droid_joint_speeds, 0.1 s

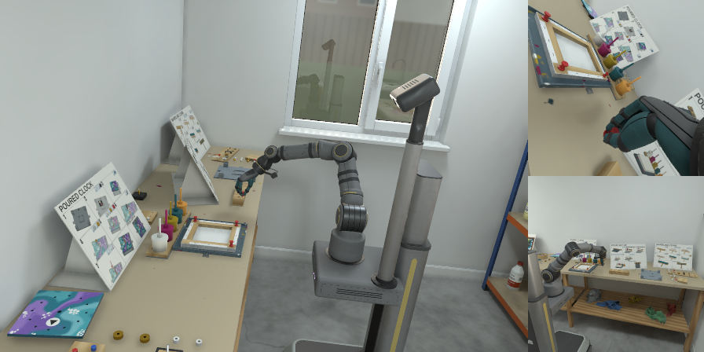R joints 87 40 63 90 -1 42 -66, 495 -248 915, 13 -7 -99, 90 43 9, 3, tips 13 30 104, 18 45 105, 3 46 106. Torso joints 447. Base. Camera 345 1466 1625, 4 -94 -34, -99 -7 9

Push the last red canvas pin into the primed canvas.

[0.01, 0.00, 0.00, 0.00, 0.00, 0.00, -0.01, 1.00, 0.000, 0.000, 0.000, 0.000, 0.000, 0.000, 0.000, 0.000, 0.000, 0.000, -0.015, 0.044, 0.00]
